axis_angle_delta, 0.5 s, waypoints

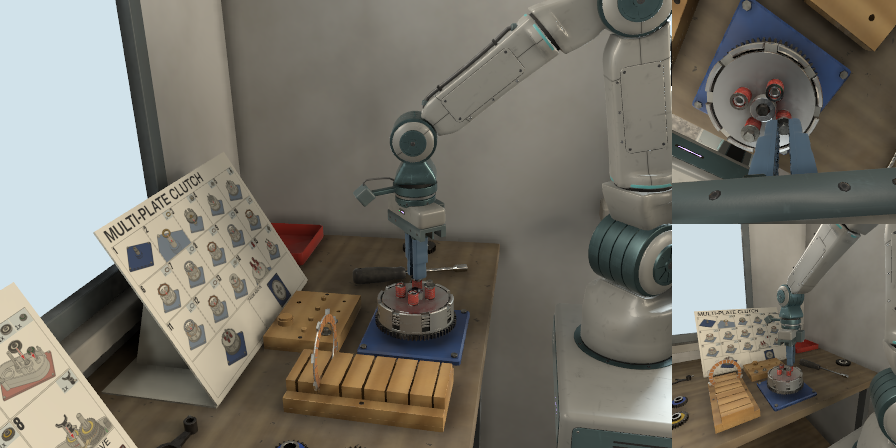R 398 42 929, 0 -1 -100, 61 -79 0, 9. Base. Camera 230 1056 1402, 27 -90 -35, -96 -26 -6

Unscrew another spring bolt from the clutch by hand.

position: 0.0 0.1 0.0; rotation: 0.01 0.01 1.00 67.7; gripper: 0.0
base: 0.0 0.0 0.0
